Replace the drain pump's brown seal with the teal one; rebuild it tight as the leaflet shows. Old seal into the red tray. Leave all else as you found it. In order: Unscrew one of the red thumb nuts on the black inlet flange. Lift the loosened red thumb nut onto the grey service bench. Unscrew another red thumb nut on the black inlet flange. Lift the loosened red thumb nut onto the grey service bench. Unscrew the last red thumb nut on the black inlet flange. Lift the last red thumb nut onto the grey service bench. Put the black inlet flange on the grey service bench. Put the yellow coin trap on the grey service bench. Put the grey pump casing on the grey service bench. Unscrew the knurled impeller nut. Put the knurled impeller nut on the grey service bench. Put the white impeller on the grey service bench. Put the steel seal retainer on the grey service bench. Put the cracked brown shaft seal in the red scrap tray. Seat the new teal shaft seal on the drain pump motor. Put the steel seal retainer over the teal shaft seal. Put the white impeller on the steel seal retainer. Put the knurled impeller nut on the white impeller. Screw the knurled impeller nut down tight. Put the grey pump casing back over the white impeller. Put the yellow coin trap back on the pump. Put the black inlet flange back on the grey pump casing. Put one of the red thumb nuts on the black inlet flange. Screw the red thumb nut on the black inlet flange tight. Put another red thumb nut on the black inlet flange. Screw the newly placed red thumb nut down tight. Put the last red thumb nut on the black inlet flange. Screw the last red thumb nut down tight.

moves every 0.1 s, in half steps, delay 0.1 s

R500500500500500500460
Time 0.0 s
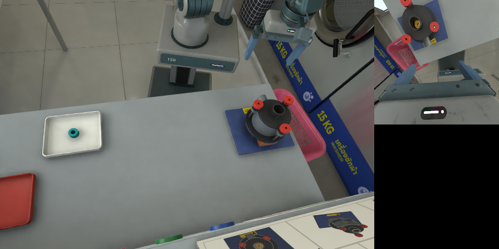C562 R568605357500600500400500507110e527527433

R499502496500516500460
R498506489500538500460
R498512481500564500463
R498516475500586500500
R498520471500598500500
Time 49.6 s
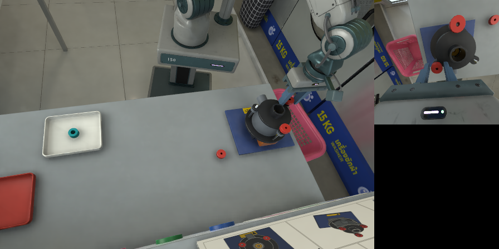C562 R591627338500600499400500495036e547536408

R500500500500614500500
R502500500500614500500
R500500500500614498500
R498500500500614498500
R500500500500614498500
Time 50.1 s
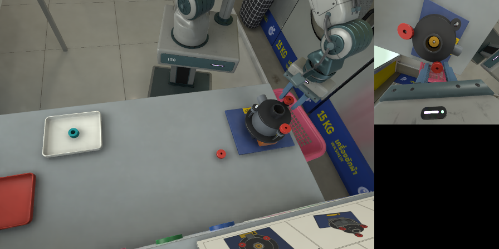C562 R591627338501600499446501584036e551536411

R500500500500614500500
R498500502500614500500
R500500500500614498500
R500500500500614498500
R500500500502598500500
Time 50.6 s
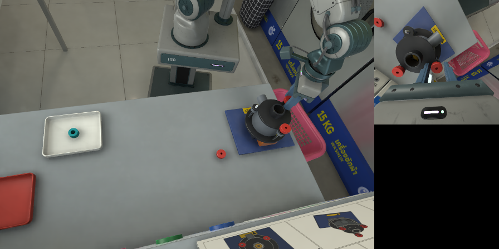C562 R591627338501600499546500589036e555537413

R500500500502568500500
R500500500500548500500e516504510
R498500500500540500500e536510521
R500502502500530500500e548514523
R502500500500518500500e541514520
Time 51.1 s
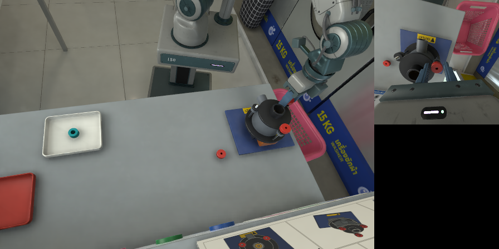C562 R591627338501600500590499545036e561539416

R498500500500508500500
hold
R498500500
R500500500500500500464
hold
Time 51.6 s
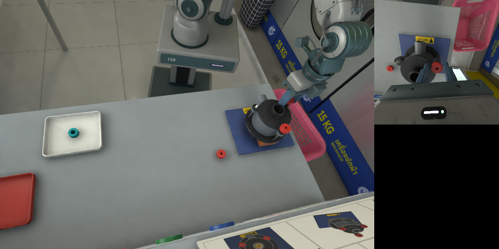C562 R591627338501600499593499537036e566540419

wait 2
R500498500
R500494500
R500488500500492500500
R500488500500452500500
R498488500498412500500
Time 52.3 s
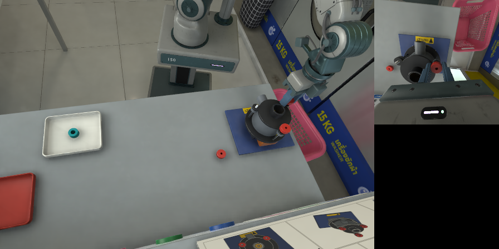C562 R591627338501600500591499542027e565540418

R498488500498390500500
R498488500498386502500
R498488500498386502500
R498488500498386500500
R498488500498386500500e483494494
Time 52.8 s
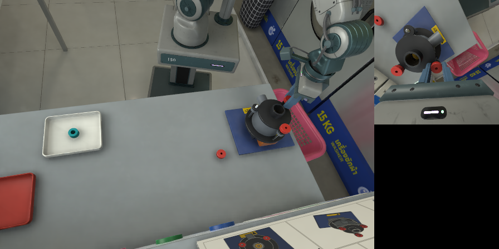C562 R591627338501600500524500597027e559538416

R498488500498386500500
R500488498498386502500
R500488498498386502500
R500488498498386500500
R500488498498386500500
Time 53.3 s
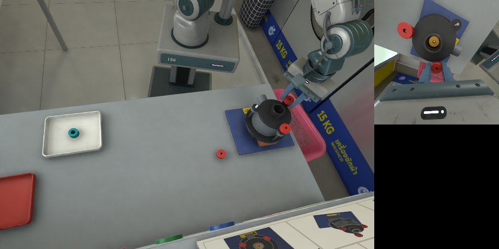C562 R591627338500600500428500569027e555537413

R500488498498386500500
R500488498498386500500
R500488498498386500500
R500488498498386500500
R500488498498386500500
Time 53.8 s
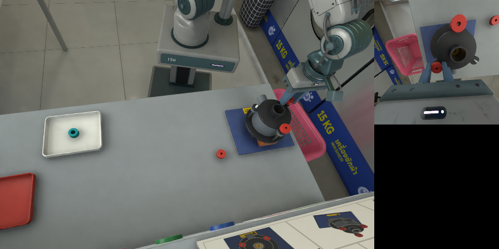C562 R591627339500600500404500473027e550536410

R500488498498386500500
R500488498498386500500
R500488498498384500500e490498500
R500488498498384500500
R500488498496386499500
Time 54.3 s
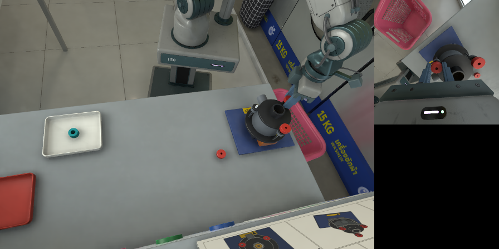C562 R591627338501600500476501403027e547536408

R500488498496386499500
R500488498498386500500
R500488498498386500500
R500488498498386500500
R500488498498386500500
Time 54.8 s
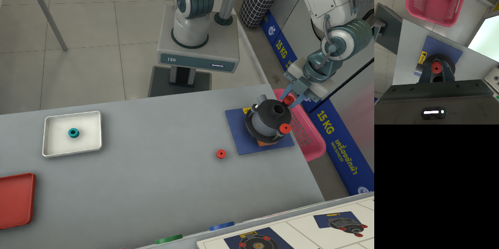C562 R591627338501600500572500430027e543536406

R500488498498386500500
R500488498498386500500
R500490500498390500500
R500502500500416502500
R500504500500442502500
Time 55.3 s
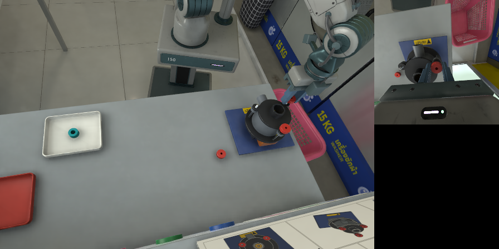C562 R591625338501600499597499526027e538536403

R500504500500456500500
R500504500500468500500e479504485
hold
hold
hold
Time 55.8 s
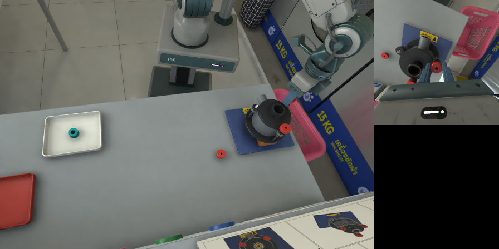C562 R591625338501600499581500559027e535537400

R500504500500494500500e488504489
R500504500500490500500e480508481
Re483506486
R500502500
R500502500500500500500
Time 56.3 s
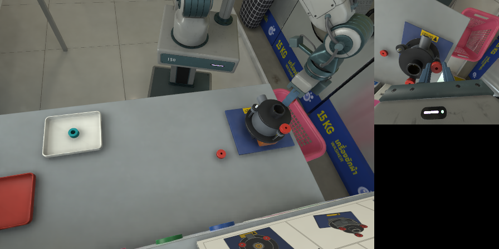C562 R591625338501600499578500563027e532538398

hold
hold
R500488500
R496472499502508500500
R481460502502538500500
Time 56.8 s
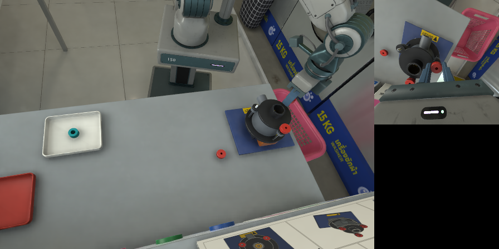C562 R591623338501600499578500563027e532537399

R465458500502570500500
R443466499500592498500
R429478498500602498500
R418488498502606500500
R419498496502606500500
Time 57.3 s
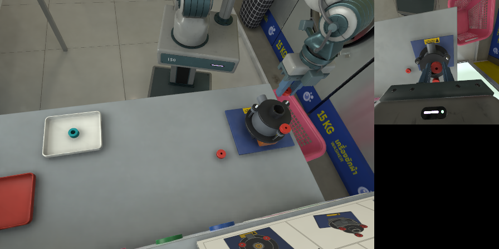C562 R580615338501600499600499505027e529533407

R421510496502606500500
R421516496500606500500
R423524497500606500500
R427534498500606500500
R431544497500604500500
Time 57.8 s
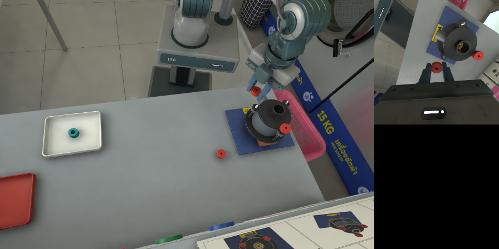C562 R559618337501600499560499420027e526531414

R437550498500604500500
R445558498500606498500
R453564498500606498500
R462570497500606500500
R469572499502606500500
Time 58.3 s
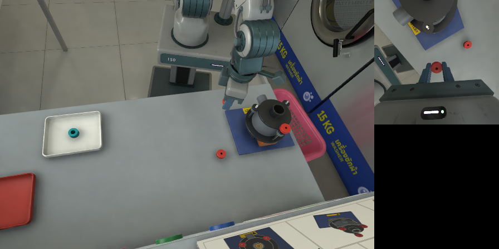C562 R542634336501600499459500409027e525532411

R480574499500604500500
R486574499500598500500
R494562501500582500500
R498548502500560498500
R498536500498532500500
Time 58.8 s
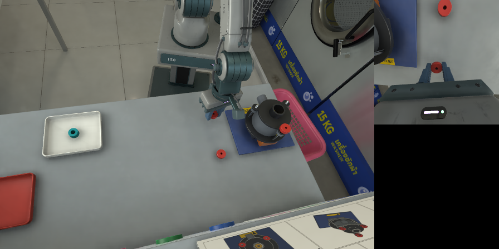C562 R538652336500600500404500471027e528536401

R498530500500512500500
R500518500
hold
hold
R500502500
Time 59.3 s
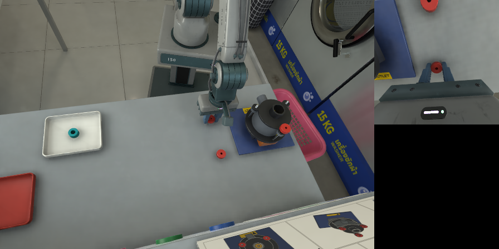C562 R538657336500600500402500480027e529537399

hold
hold
R500502500500500500513
hold
hold
hold
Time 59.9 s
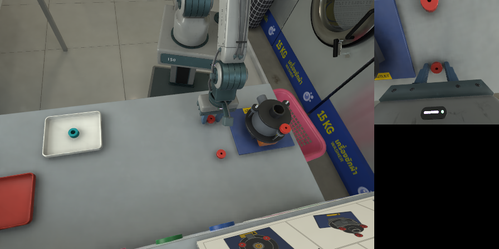C562 R538658336500600500402500480040e529537399

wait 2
R500476500
R500450500500506500500
R502432500498540500500
R504428499500576500500
R512422494500596498500
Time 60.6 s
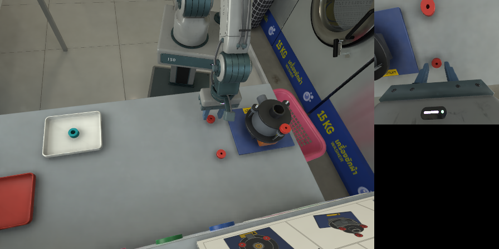C562 R538649336501600499400500492040e528535404

R516420491500602498500
R525424487500604500500
R535430483502604500500
R546438478502604498500
R553446473500604498500
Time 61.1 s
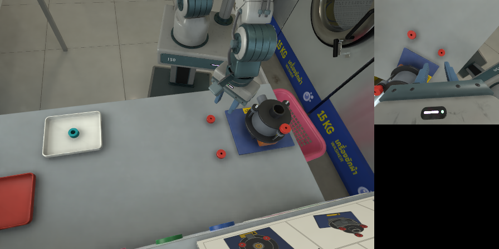C562 R545627333500600499440501580040e532532412

R562458469500604500500
R569470469500604500500
R573482467500604498500
R574488466500604498500
R574496464500604500500
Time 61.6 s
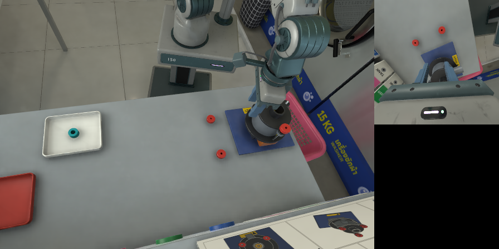C562 R560618325501600500521500598040e540535408

R574504466500602500500
R569510469500596500500
R560512471500588498500e565536478
R544514477500568498500e587542495
R532510485500546500500e601546509
